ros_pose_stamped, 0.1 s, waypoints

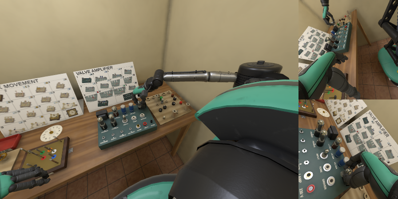R 453 -265 159, 0 0 -100, 89 45 0, 12, tips 15 34 123, 24 60 125, 5 60 124, -10 43 56, -22 42 51. L 316 243 163, 0 0 -100, -26 97 0, 96, tips 15 12 123, 21 -106 124, 4 -106 125, -13 -107 122, -28 -104 102. Base. Head -37 42. Camera 74 -50 588, 58 -45 -68, -60 -80 1
right_pose: {position: {x: 0.4528, y: -0.2654, z: 0.1587}, orientation: {x: 0.525, y: 0.851, z: 0.001, w: 0.000}}
right_gripper: {position: 0.0116}
right_thumb: {thumb_x: 0.0149, thumb_y: 0.0338, thumb_z: 0.1233}
right_index: {index_x: 0.0238, index_y: 0.0604, index_z: 0.1254}
right_middle: {middle_x: 0.0049, middle_y: 0.0604, middle_z: 0.1243}
right_ring: {ring_x: -0.0098, ring_y: 0.0433, ring_z: 0.0557}
right_little: {little_x: -0.0218, little_y: 0.0416, little_z: 0.0508}
left_pose: {position: {x: 0.3157, y: 0.2426, z: 0.1628}, orientation: {x: 0.130, y: -0.992, z: 0.000, w: 0.001}}
left_gripper: {position: 0.0960}
left_thumb: {thumb_x: 0.0151, thumb_y: 0.0120, thumb_z: 0.1231}
left_index: {index_x: 0.0211, index_y: -0.1057, index_z: 0.1242}
left_middle: {middle_x: 0.0040, middle_y: -0.1062, middle_z: 0.1253}
left_ring: {ring_x: -0.0125, ring_y: -0.1069, ring_z: 0.1215}
left_little: {little_x: -0.0281, little_y: -0.1044, little_z: 0.1022}
base: {forward: 0.0000, left: 0.0000, turn_left: 0.000}
head: {pan: -0.645, tilt: 0.733}

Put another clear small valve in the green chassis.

right_pose: {position: {x: 0.4468, y: -0.2169, z: 0.1316}, orientation: {x: 0.570, y: 0.821, z: 0.000, w: 0.001}}
right_gripper: {position: 0.0000}
right_thumb: {thumb_x: 0.0181, thumb_y: 0.0597, thumb_z: 0.1123}
right_index: {index_x: 0.0211, index_y: 0.0456, index_z: 0.1200}
right_middle: {middle_x: 0.0054, middle_y: 0.0485, middle_z: 0.1189}
right_ring: {ring_x: -0.0102, ring_y: 0.0429, ring_z: 0.0557}
right_little: {little_x: -0.0210, little_y: 0.0408, little_z: 0.0516}
left_pose: {position: {x: 0.3162, y: 0.2429, z: 0.1631}, orientation: {x: 0.130, y: -0.992, z: 0.001, w: 0.001}}
base: {forward: 0.0003, left: 0.0000, turn_left: 0.000}
head: {pan: -0.641, tilt: 0.729}
